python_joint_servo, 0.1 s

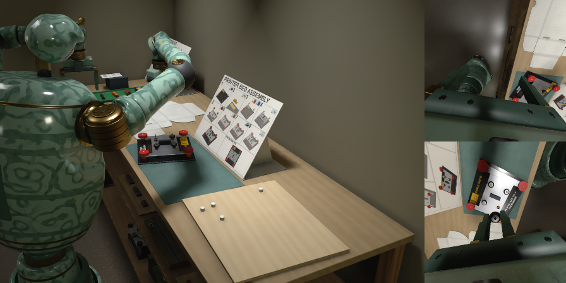R joints 115 7 -91 63 -119 120 -63, 577 -33 220, -1 0 -100, -98 20 1, 23. L joints 143 54 -118 108 149 -109 135, 463 286 239, 0 0 -100, 78 -62 0, 110. Torso joints 258. Base. Camera -611 -983 720, 78 48 -41, 52 -85 1
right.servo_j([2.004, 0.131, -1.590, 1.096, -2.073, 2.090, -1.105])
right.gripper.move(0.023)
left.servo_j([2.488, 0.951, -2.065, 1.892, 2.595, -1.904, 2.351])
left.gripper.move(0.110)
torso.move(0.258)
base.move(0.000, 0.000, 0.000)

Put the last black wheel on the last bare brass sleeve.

right.servo_j([1.949, 0.007, -1.571, 0.975, -2.114, 2.060, -1.080])
right.gripper.move(0.000)
left.servo_j([2.490, 0.950, -2.064, 1.891, 2.598, -1.905, 2.352])
